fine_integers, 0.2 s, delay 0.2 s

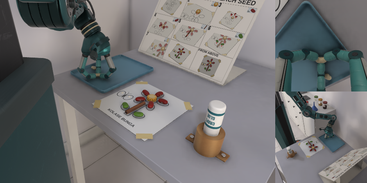R 474 -18 3, 0 0 -100, 37 93 0, 17, tips 0 -17 135, 14 8 135, -15 9 135. Base. Camera -205 -182 366, 85 3 -52, 5 -100 3
47441,-1771,256,5905,30811,51,1662,0,-1653,13506,1411,815,13481,-1473,851,13539,0,0,0

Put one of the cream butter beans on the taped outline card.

46244,-2884,5025,4969,29472,45,176,0,-1481,13396,988,559,13198,-932,584,13193,12,4,-1
